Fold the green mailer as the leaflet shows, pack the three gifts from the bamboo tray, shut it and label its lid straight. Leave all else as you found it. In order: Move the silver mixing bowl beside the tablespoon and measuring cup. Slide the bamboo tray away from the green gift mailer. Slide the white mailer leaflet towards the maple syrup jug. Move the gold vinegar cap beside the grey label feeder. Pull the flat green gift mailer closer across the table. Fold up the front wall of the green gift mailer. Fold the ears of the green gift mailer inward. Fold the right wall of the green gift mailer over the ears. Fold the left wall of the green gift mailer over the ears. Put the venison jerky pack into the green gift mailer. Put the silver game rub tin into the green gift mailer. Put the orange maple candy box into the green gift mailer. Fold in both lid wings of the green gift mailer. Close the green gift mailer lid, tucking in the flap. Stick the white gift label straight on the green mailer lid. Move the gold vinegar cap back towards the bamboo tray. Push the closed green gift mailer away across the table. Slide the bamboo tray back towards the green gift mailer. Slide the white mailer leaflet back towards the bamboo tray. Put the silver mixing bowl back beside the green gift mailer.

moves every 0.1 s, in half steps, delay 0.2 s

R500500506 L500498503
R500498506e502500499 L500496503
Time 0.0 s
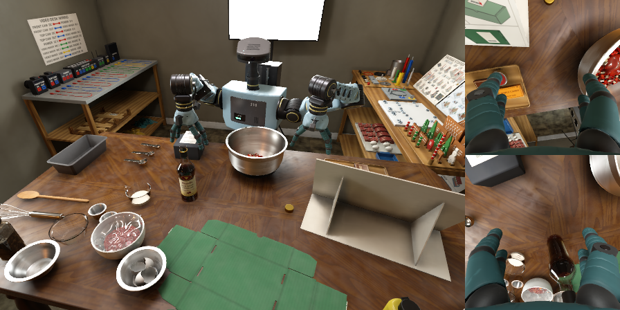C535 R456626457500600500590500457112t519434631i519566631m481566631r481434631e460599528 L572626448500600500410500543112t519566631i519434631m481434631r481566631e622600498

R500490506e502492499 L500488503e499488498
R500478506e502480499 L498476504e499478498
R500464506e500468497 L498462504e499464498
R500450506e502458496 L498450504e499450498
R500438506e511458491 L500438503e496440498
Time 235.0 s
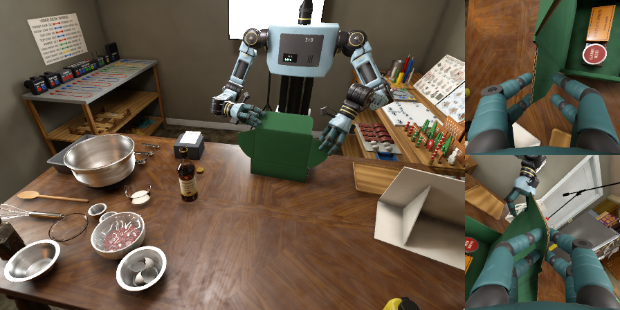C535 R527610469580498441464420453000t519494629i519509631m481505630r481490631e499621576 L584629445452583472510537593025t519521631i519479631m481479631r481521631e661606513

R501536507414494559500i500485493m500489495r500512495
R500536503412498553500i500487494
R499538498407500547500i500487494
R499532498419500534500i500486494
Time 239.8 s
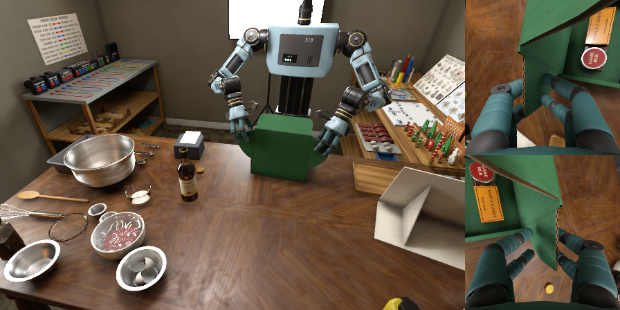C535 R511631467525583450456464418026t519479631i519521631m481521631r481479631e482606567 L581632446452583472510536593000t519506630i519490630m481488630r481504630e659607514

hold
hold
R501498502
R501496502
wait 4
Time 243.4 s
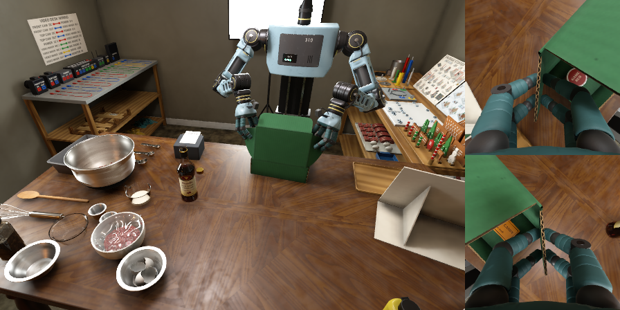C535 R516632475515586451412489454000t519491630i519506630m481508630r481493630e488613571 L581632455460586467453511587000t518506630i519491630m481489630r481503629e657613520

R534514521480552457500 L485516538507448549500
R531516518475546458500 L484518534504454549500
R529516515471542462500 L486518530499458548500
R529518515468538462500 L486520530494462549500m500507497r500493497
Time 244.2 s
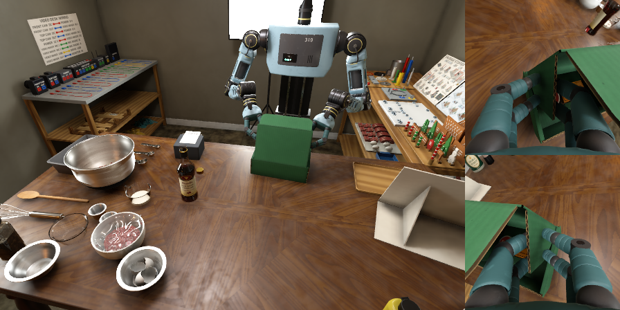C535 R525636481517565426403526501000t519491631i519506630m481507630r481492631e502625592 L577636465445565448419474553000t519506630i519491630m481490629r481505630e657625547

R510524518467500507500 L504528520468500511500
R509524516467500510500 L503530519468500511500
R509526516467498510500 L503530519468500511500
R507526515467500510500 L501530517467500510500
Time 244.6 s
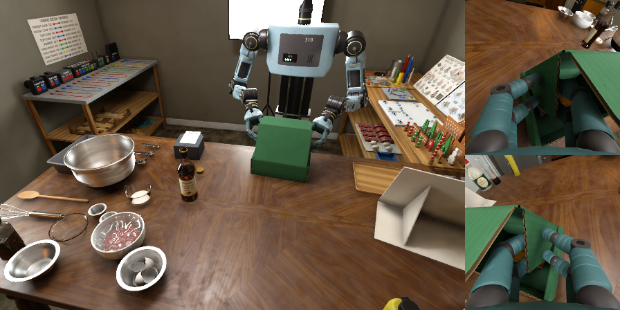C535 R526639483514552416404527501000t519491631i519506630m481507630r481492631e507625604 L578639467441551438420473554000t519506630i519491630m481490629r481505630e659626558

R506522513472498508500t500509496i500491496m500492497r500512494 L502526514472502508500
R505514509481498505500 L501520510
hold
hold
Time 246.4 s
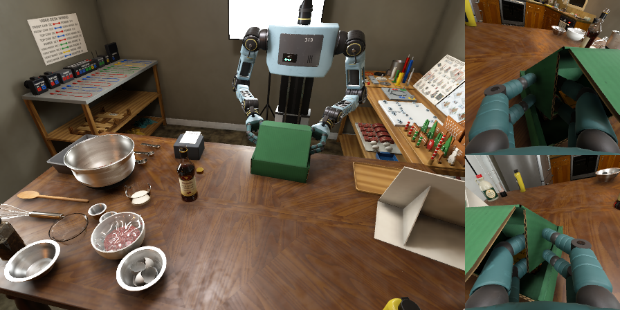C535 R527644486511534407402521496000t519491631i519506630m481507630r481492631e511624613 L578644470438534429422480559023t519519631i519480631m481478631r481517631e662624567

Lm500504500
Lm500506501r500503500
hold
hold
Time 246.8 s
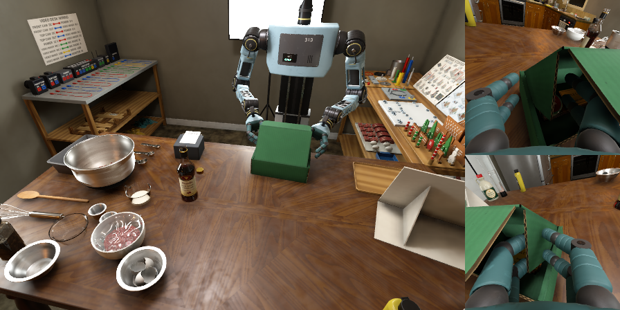C535 R527644486511534407402520495000t519491631i519506630m481507630r481492631e511624613 L578644470438534429422480559065t519540631i519458631m481456631r481539631e662624567

Rm500493497r500513493
L505500519496500501500
L517502548488500505500
L526504577481500505500
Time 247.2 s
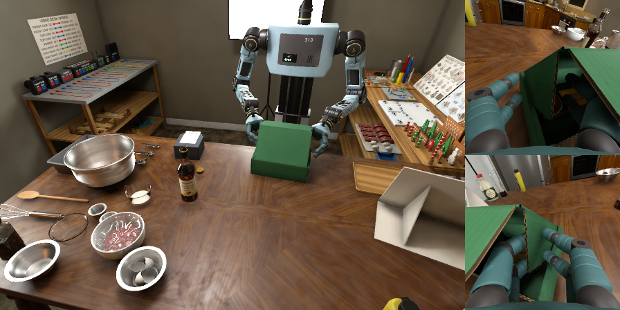C535 R527644486512534407402520495000t519491631i519506630m481507630r481492631e511624613 L578644470438534429422480559065t519540631i519459631m481459631r481541631e662624567

L533504598477500507500
L552500584479510500500
L584492547484530487500
L601478509491548471500
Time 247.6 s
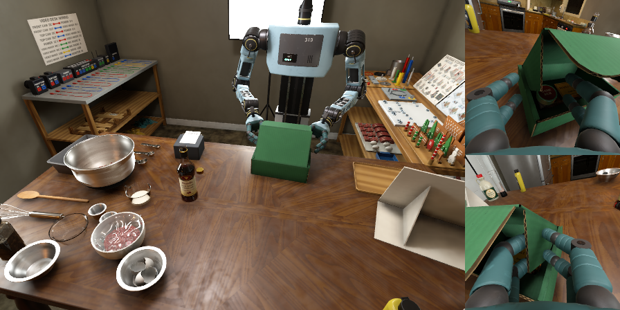C535 R527644486512534407402520495000t519491631i519506630m481507630r481492631e511624613 L582645481437526427422483561065t519540631i519459631m481459631r481541631e664621577

L598462480499560462500
Ri500492497m500493498r500512494 L582450467505564456500
L552448469508556460500
L530454477507542465500
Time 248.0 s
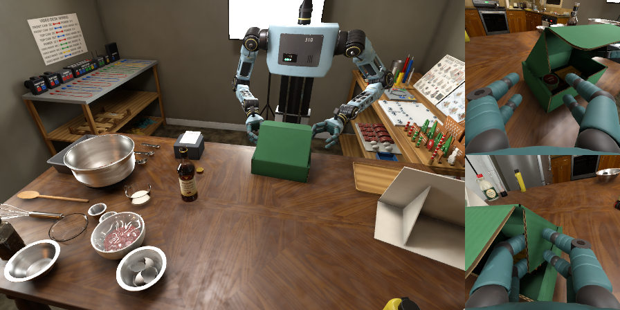C535 R528644486512534407402520495000t519491631i519506630m481507630r481492630e511624613 L595642484425532442437496578066t519541631i519459631m481459631r481541631e689606567

L514460483507530471500e511360389
L511466485505520475500e501404433
L508466488505518478500e500436463
L504466492506518479500e499458477
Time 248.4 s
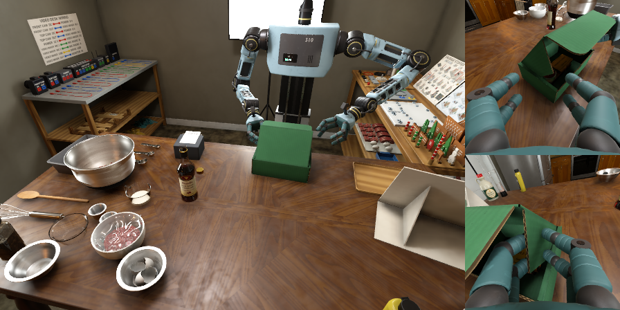C535 R528644486512534407402520495000t519491631i519506630m481507630r481493630e511624613 L599635481421547461457502590066t519541631i519459631m481459631r481541631e702577538

L496466495507520481500e496478483
L492464496506522482500e495494488
L480456498505528478500
L453434497501542460500
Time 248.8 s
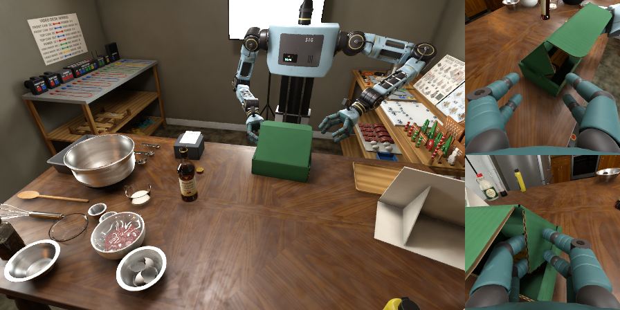C535 R528644486512534407402520495000t519491631i519506630m481508630r481493630e511624613 L600631479424557470466504594066t519541631i519459631m481459631r481541631e702569533

L423416502492552441500
L391420511475548433500e390600381
L368436520455538434500e354592367
L351454528438526442500
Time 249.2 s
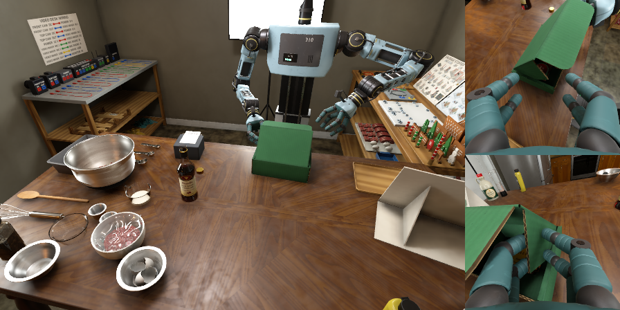C535 R528644486511534407402520495000t519491631i519506630m481508630r481493630e511624613 L591621480435575487493511599066t519541631i519459631m481459631r481541631e694579523

L342464536432520450500
L339472539429518456500
L352482538434516462500
L391504529454512473500
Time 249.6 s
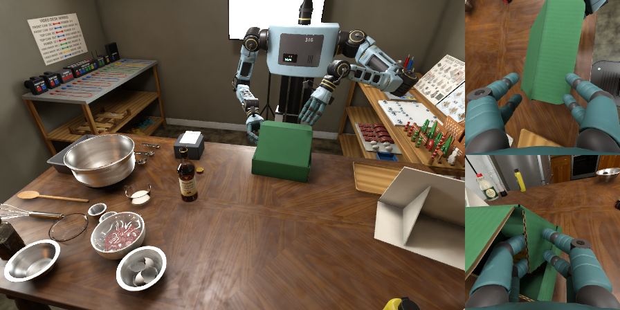C535 R528644485511534407402520495000t519491631i519506630m481508630r481493630e511624613 L572616483454585473512536593066t519541631i519459631m481459631r481541631e675588508

L433520517476506484500
L471524509
hold
hold
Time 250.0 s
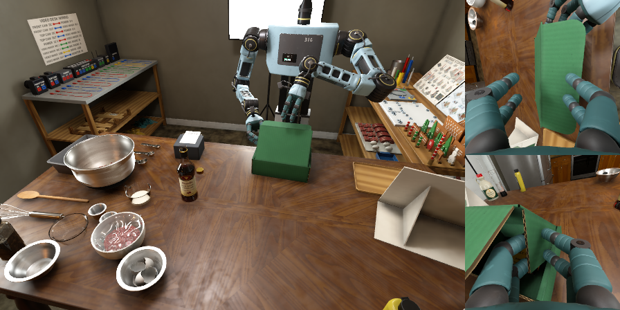C535 R527644486512534407402520495000t519491631i519506630m481508630r481493630e511624613 L556617486465583456524553581066t519541631i519459631m481459631r481541631e649590499

hold
hold
R501498502499498498500t500510495i499493497r499510495
R503498500t500505498i500497499m500497499r500505498
Rt500499500i500501500m500501500r500499500
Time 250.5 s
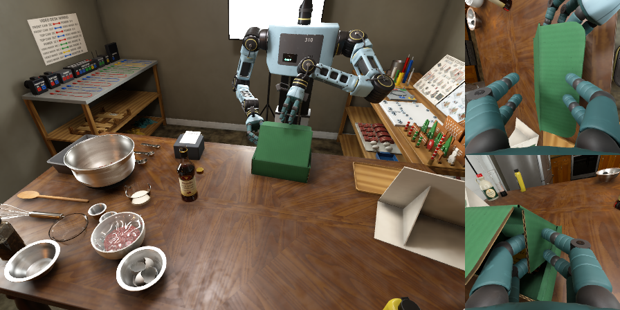C535 R527644486512534407402520495000t519491631i519506630m481508630r481493630e511624613 L555618486465583456525553581066t519541631i519459631m481459631r481541631e647591499

R504498505497498500500t500497500i500503500m500503500r500497500
R510500531491498502500t500496500i500504500m500505500r500496500
R520502561485498504500t500491500i500512500m500510501r500490500
R527504587480500507500t500493500i500512500m500511500
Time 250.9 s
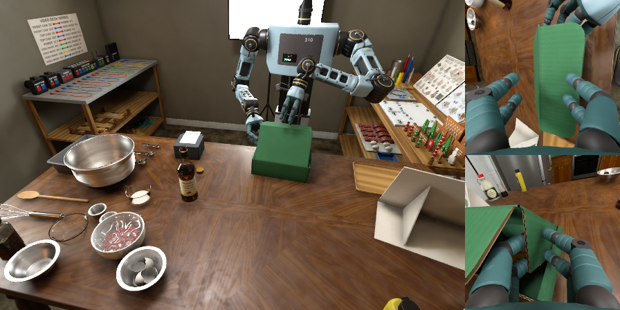C535 R527644486512534407402521494002t519489631i519507630m481509630r481491631e511624613 L555619486465583456525553581066t519541631i519459631m481459631r481541631e647591499

R523504598478498508500i500508500m500508500
R487498590487482516500m500502500
R442490575501464523500
R402478546520450530500 Lr500501499
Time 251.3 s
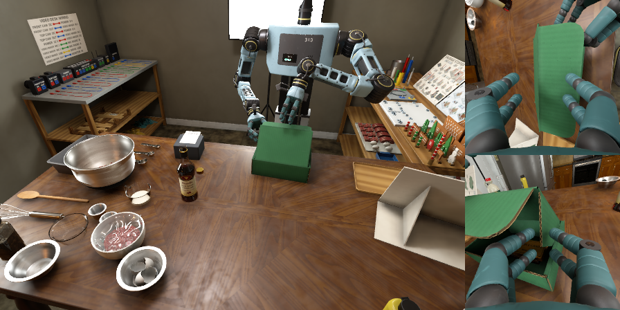C535 R530644496512526404402518492021t519481631i519518631m481520631r481482631e514620624 L555619486465583456525553581066t519541631i519459631m481459631r481541631e647591499

R382468515537446534500e213310417
R383458473555460535500e264314375 L497500500
R393454435572480536500e352382358 Lr500501500
R413452403582498535500e447492344
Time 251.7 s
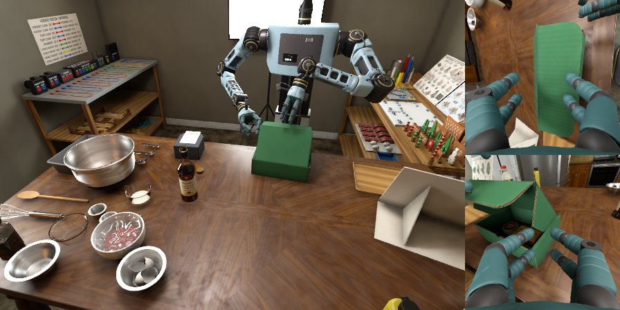C535 R520642505528533410404506472022t519481631i519519631m481519631r481481631e483604625 L555618486465583456525553581066t519541631i519459631m481459631r481541631e648591499

R442454381590510532500e520578303
R483460368587518526500e563598258
R531476359575526518500
R571492354560534512500 Lr500500501
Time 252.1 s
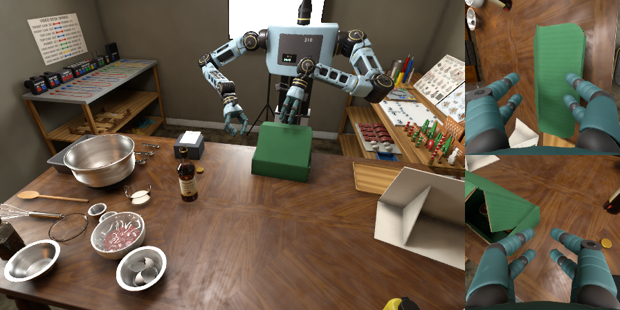C535 R504638492523569432405501468022t519481631i519519631m481519631r481481631e467595603 L555618486465583456524553581066t519541631i519459631m481459631r481542631e648591499

R599508357545542510500
R613518361535546507500
R615524364529548507500
R610532373525546505500
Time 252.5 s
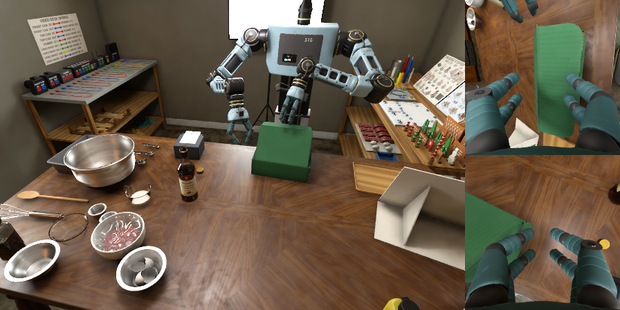C535 R509637471510591459401504484022t519481631i519519631m481519631r481481631e482605565 L555619486465583456525553581066t519541631i519459631m481459631r481542631e647591499

R596550396521540506500
R577570430514530504500 L501504502
R551586467507520505500 L501516502503500500500
R531588500 L500530500506498498500
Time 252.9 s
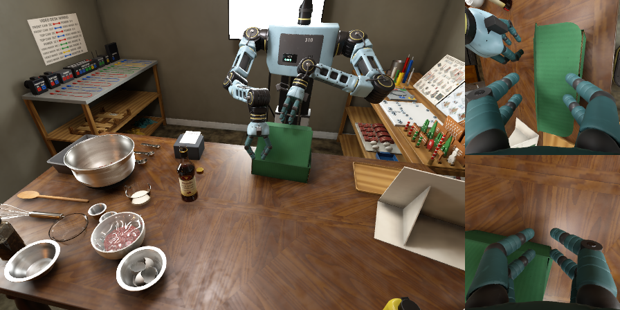C535 R525642451500596473400502508022t519481631i519519631m481519631r481481631e505598540 L555618486465583456524553581066t519541631i519459631m481459631r481541631e647591499

R517574523 L499538496507498496500e503506503
R512552529 L496542493509500498500e503506503
R507530523 L494542487509500498500
L494542484512500498500
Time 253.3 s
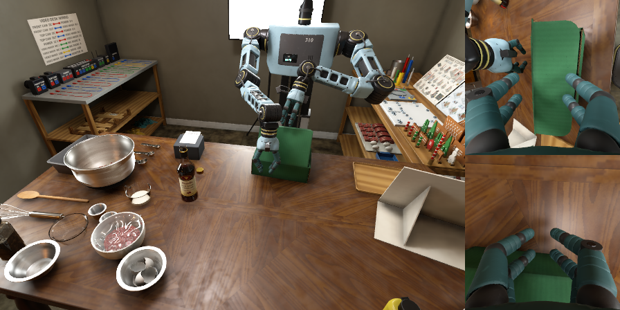C535 R532654448496597477401500516022t519481631i519519631m481519631r481481631e516595535 L556622486466584458524551582066t519541631i519459631m481459631r481540631e648592499

L496542483513500497500r500501499
L496542483515500496500
L496542483516500494500
L495542488519500495500
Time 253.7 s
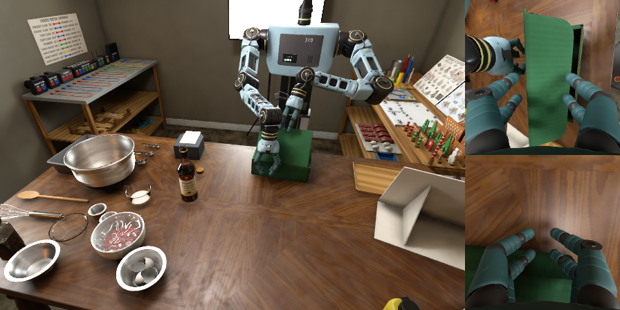C535 R533658450496597476401500516022t519481631i519519631m481519631r481481631e515599537 L555628483468587463525546585066t519541631i519459631m481459631r481541631e648593500

L496544493519500495500
L500546500519500495500
L501548504517500496500r500498501
R500498503 L502548506m500504500r500496501
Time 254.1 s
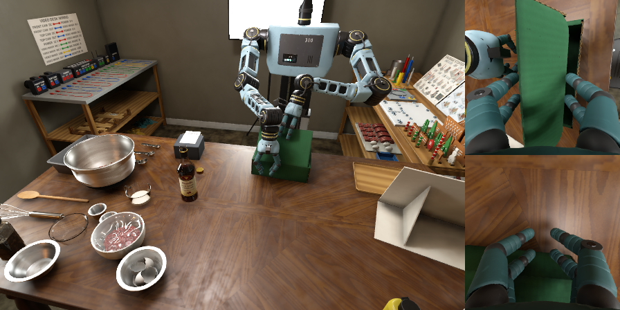C535 R533658450496597476401500517022t519481631i519519631m481519631r481481631e515599537 L554635481470591471526537589066t519541631i519458631m481457631r481543630e646595500

L503548510500500500500t500498500i500504500r500494501
L504544515491500502500t500494499i500511500m500513500r500486500
L504538517484500506500i500510500r500487500
L504528515496500501500i500507500m500511501
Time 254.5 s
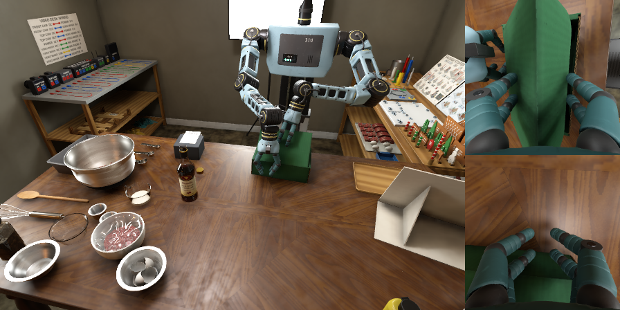C535 R533658450496597476401500517022t519481631i519519631m481519631r481481631e515599537 L554642482472593477527531591068t519541631i519457631m481454630r481546631e646597502

L501514504529500491500r500492500e481492493
R497492497 L500502497558500482500r500494500
R493478482 L498498494565500481500i500502500m500507501r500496500
R490458469 L497498497558500485500t500501501i500499500m500504500r500498500
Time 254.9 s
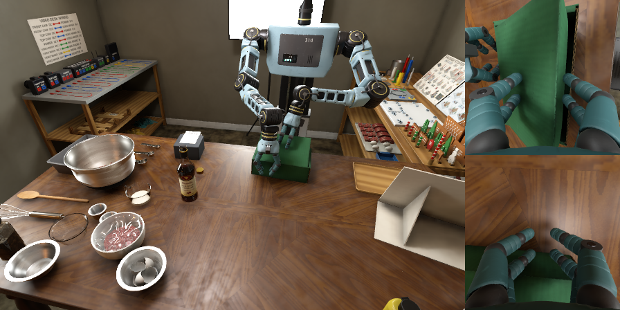C535 R533658450496597476401500517022t519481631i519519631m481519631r481481631e515599537 L555647483472592475527533591057t519537630i519464631m481458631r481539631e647599503

R491428468 L497502497548500488500i500497500m500503500r500500499
R487404485497498500500e479468484 L500506500541500489500t500501500i500496500m500503500
R469390516494494500500e435496513 L500510503532500491500i500496500m500502500r500500499
R441398555490488501500 L501510504523500493500t500503500i500495500r500501500
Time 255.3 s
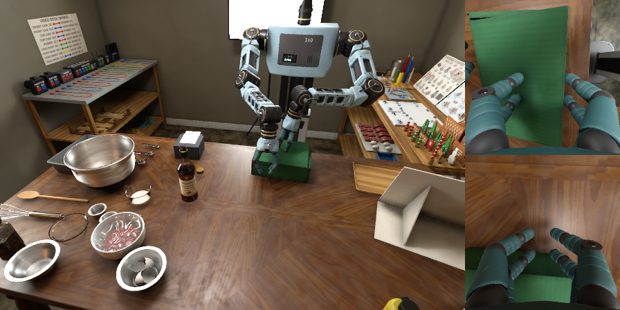C535 R531653447496597476401500517022t519481631i519519631m481519631r481481631e517595534 L555646483480598504528502596058t519539631i519465631m481457631r481540631e640596501

R411420593484482500500 L500510506r500501500
R389444620480476501500 L500510506509500498500t500502500i500498500
R376458636477474501500 L500510506m500503501
R372464639477472501500 L501510504m500504501
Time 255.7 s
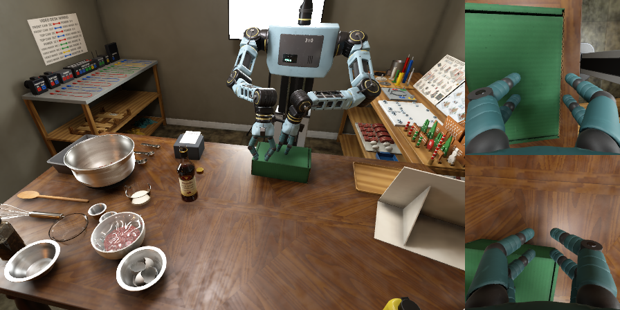C535 R525638451498596471401501512022t519481631i519519631m481519631r481481631e504597540 L555648483484597518528487595064t519541631i519460631m481457631r481541631e636596501

R370468641480472501500e373506669 L501510504
R370472641480472501500e384480676 Lm500505501
R369476639483474501500 L501510504504500499500
R368484638487478500500 Lm500505501
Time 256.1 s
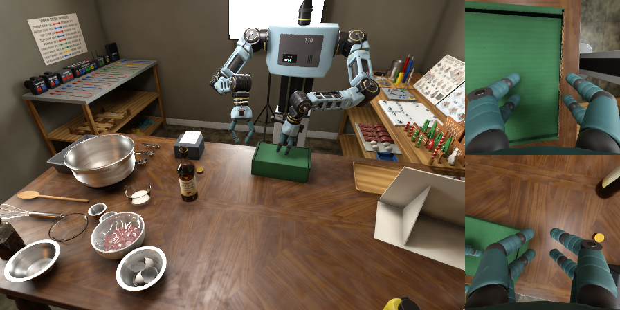C535 R506632470502591459400502498022t519481631i519519631m481519631r481481631e482604563 L555648483484597519528486595066t519541631i519459631m481457630r481541631e635596501

R366492633493482501500 Lm500506501
R367500630497488503500 Lm500506502
R368504626500490503500e464388643
R375506621503492503500e492426624 Lm500507502
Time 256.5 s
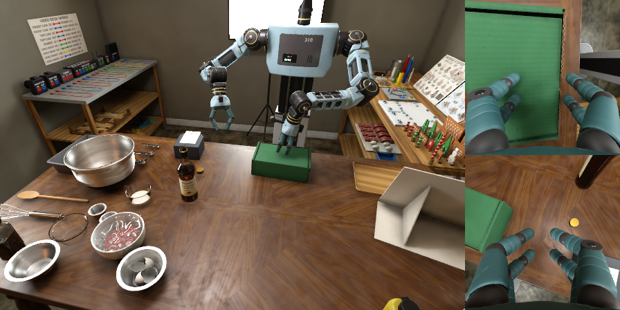C535 R485629491508587452401501487022t519481631i519519631m481519631r481481631e467597591 L555648483484597518528486595066t519541631i519459631m481457630r481541631e635596501

R373508620504492502500e522482604
R369510624505492503500
R363514629
R373514623505496503500 L502510506m500508501
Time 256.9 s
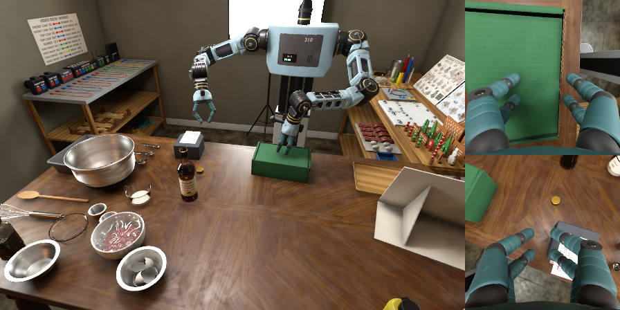C535 R465630510510587452402501482022t519481631i519519631m481519631r481481631e465585612 L555648483485597518528487595066t519541631i519459631m481457631r481541631e635596501

R410510589
R450506552504498502500
hold
hold
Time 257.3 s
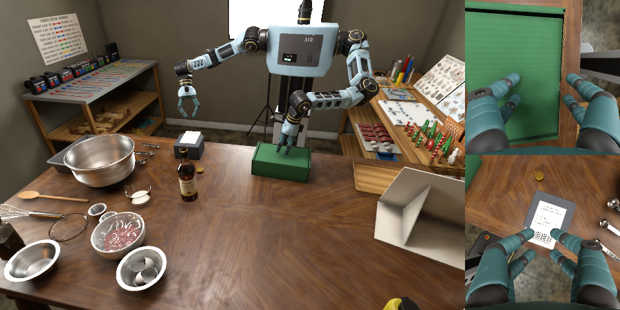C535 R446632527511587453402500479022t519481631i519519631m481519631r481481631e471590622 L555648483485597518528487595066t519541631i519459631m481458631r481541631e635596501

Lm500508501
Lm500508501
R505502503496496508500 L502502506t500491500i500508500m500511500r500491500
R511510507483482533500 L502482506t500488500i500512500m500513500r500487500
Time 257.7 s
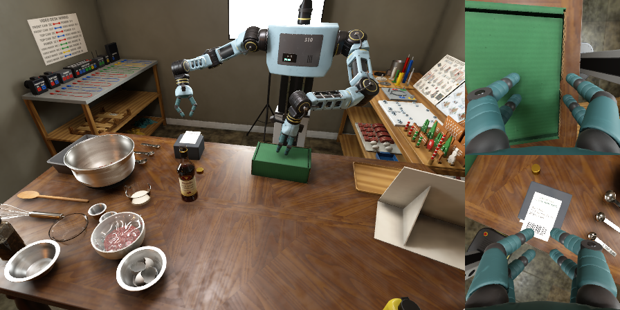C535 R443632530510588454402500479022t519481631i519519631m481519631r481481631e472590623 L555648483485597518528487595066t519541631i519459631m481458631r481541631e635596501

R519520513466466560500 L501462504504492499500t500488500i500512500m500512500r500488500
R524524519456454579500e600550581 L496442495502470496500t500488500i500512500m500512500r500488500
R528524524450448589500e616544585 L493438485499446490500t500489500i500511500m500512500r500489500
R526524525448446593500 L485448476498424488500t500495499i500508498m500509498r500492499
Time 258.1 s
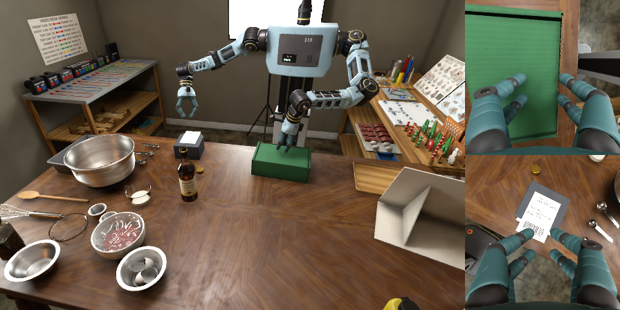C535 R444635530500584446407481470022t519481631i519519631m481519631r481481631e476593627 L554646483485597519526485595043t519529631i519470631m481469631r481530631e635595501

R524528522448446593500 L481460469497412484500t500499500i500502500m500502500r500499500
R521528522450448589500e607528543 L479470466497410484500t500495499i500508498m500508498r500493499
R518530521453452587500e606546518 L479472466497410484500t500485496i500521493m500521493r500480493
R514540522455454583500e615578479 L479474466497408484500t500497499i500504499m500505499r500496499
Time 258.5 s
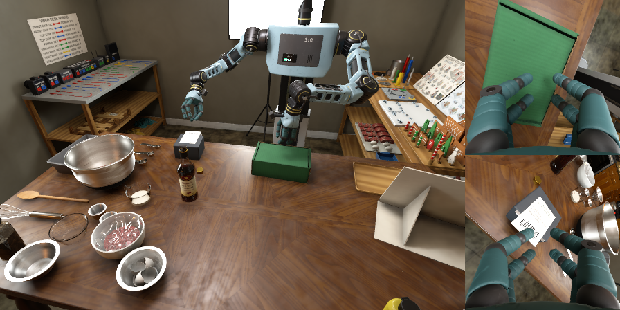C535 R448638533485562423439433458022t519481631i519519631m481519631r481481631e493599640 L552638479485598513487485598028t519522631i519478631m481477631r481522630e632593499

R513552518456458581500e614598440 L480474467496404483500t500503502i500495502m500496502r500504502
R511566504465468564500e586592422 L479472466496402483500
R510574487477480541500 L478474464496400483500t500504501
R505564469 L478474464496400483500
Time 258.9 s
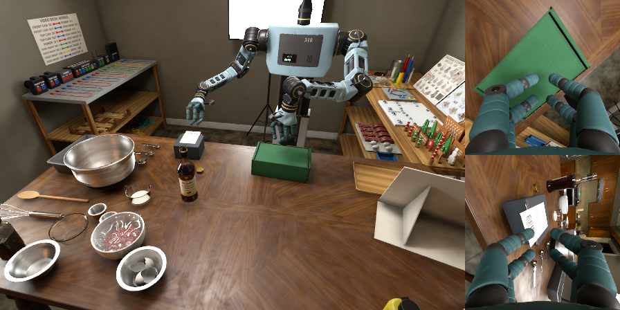C535 R449646536486532406487406470022t519481631i519519631m481519631r481481631e514612636 L548633473490599505436490576020t519519631i519483630m481483630r481517630e624589499

R500542456 L477474467496404483500e434460506
R497522450 L485480476496428485500r500501500
R496508449 L491486486495456491500
R498502460
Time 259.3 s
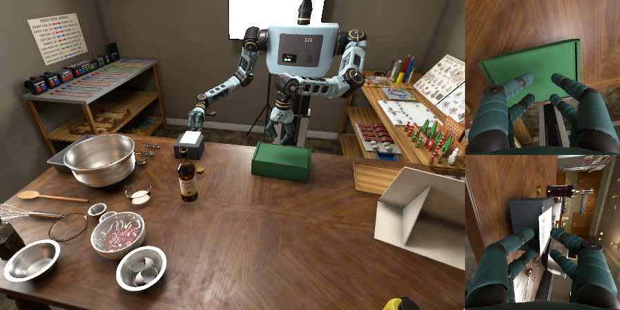C535 R450653531487526404496403474022t519481631i519519631m481519631r481481631e516618629 L545630468498600501409497541024t519520631i519480631m481480631r481519631e616586500

hold
hold
hold
hold
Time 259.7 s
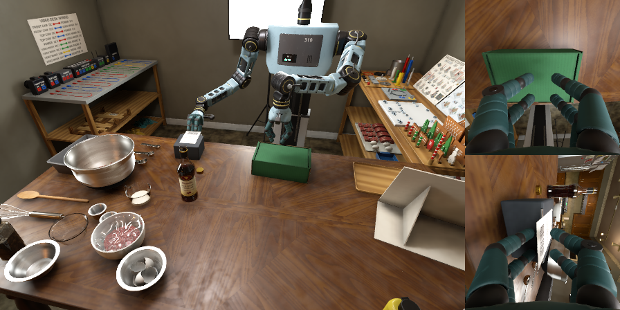C535 R449654525487526404496403474022t519481631i519519631m481519631r481481631e513620625 L544629466500600500404501528024t519520631i519480631m481480631r481520631e613583500

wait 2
L504498502
L507498502
R504498502
hold
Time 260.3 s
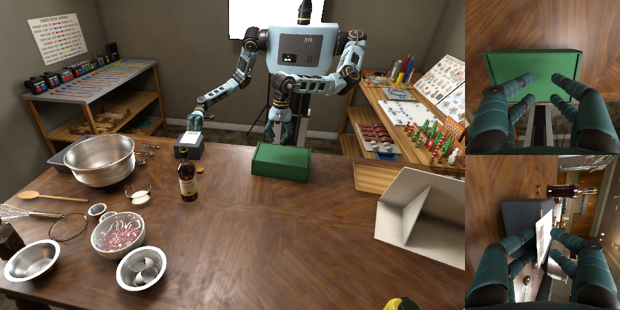C535 R449654524487526404496404474022t519481631i519519631m481519631r481481631e513620625 L544629467500600499404501528024t519520631i519480631m481480631r481520631e613583500

hold
R503498500
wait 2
Rt500505500i500496500m500496500r500505500
hold
Rt500505500m500496500
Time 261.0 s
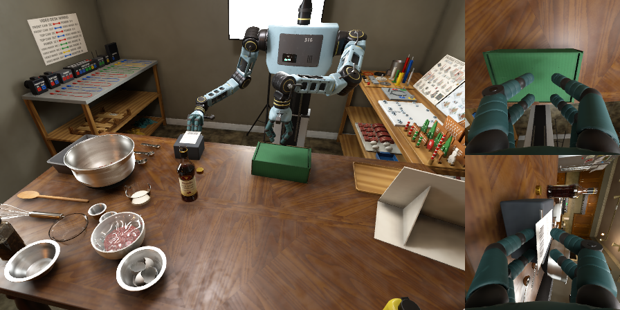C535 R449654524487526404496404474022t519481631i519519631m481519631r481481631e513620625 L545629467500600499404501528024t519520631i519480631m481480631r481520631e613583500

Rt500505500i500496500m500496500r500505500
Rt500505500i500496500m500496500r500505500
Rt500505500m500496500r500505500
Rt500505500i500496500m500496500r500505500
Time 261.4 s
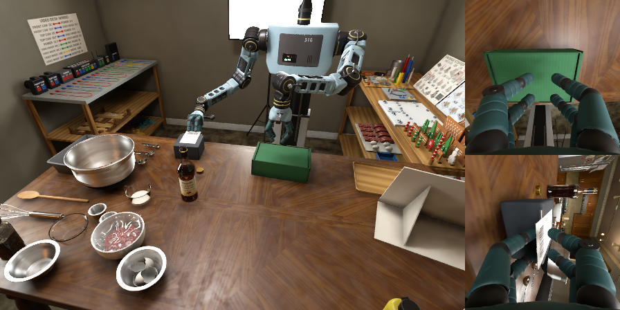C535 R449654524487526404496404474012t519487631i519515631m481515631r481486631e513620625 L545629467500600499404501528024t519520631i519480631m481480631r481520631e613583500

Rt500505500i500496500m500496500r500505500
Rt500505500i500496500m500496500r500505500
Rt500503500i500496500m500496500r500504500
Rt500501500i500501500m500496500e490494506
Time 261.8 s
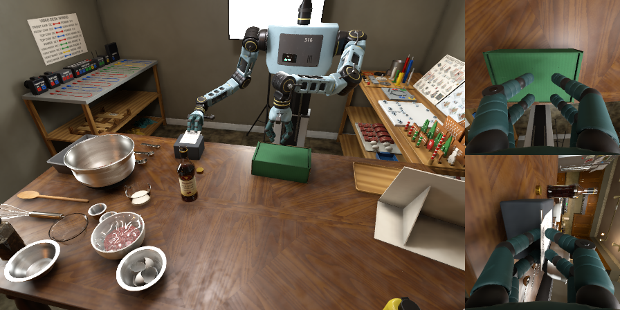C535 R449654524487526404496404474001t519493631i519510631m481510631r481492631e513620625 L545629467500600499404501528024t519520631i519480631m481480631r481520631e613583500

R503498500498500501500t500503498i500497498m500497498r500503498e470480520
Rt500507496i500491495m500491495r500509495e452466533
Rt500511495i500484493m500485493r500515492e440458537
R503496503t500510495i500484493m500485492r500516492e442456536
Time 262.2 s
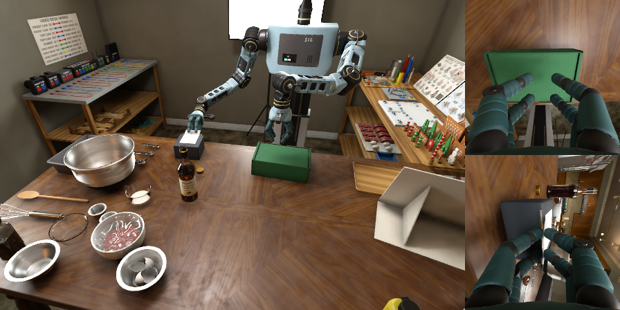C535 R449654524487526404496403474000t518495631i519510631m481508631r481494631e512619626 L545629467500600499404501528024t519520631i519480631m481480631r481520631e613583500

R502486506i500485493m500485493r500515492e458464530
R503472510e475470526
R506448516i500487494m500486493e485466531
R513424518i500488494m500488494
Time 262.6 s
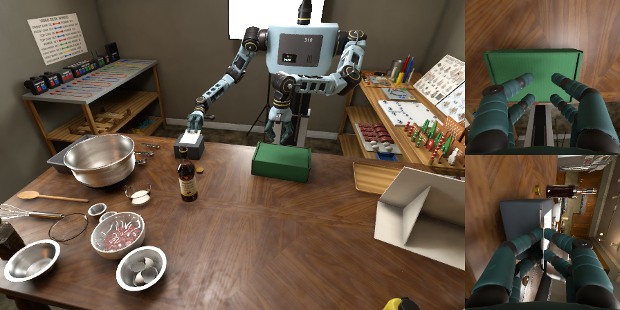C535 R449654524487526404497403474000t519496631i519507630m481507630r481495630e503613631 L545629467500600499404501528024t519520631i519480631m481480631r481520631e613583500

R542412509497502500500t500514493i500492496m500491495
R576416494t500515493m500492496r500518491
R612442463500506500500r500518490
R639464438500506500500i500491496 L500502497
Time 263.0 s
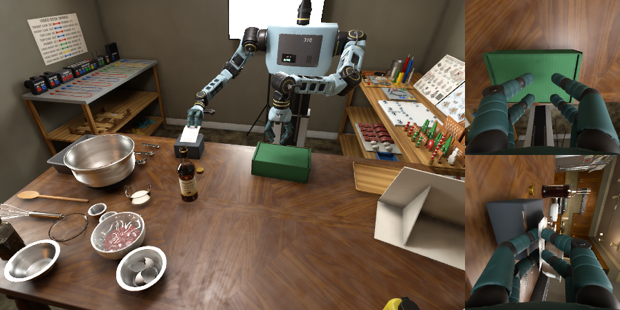C535 R451644526486526404496404474000t519494631i519505629m481505629r481493631e501605639 L545629467500600499404501528024t519520631i519480631m481480631r481520631e614583500

R658480424497508500500t500512494i500490496e420458486
R668484424497508500500e416480456
R671486429497508500500
R669490434502508499500
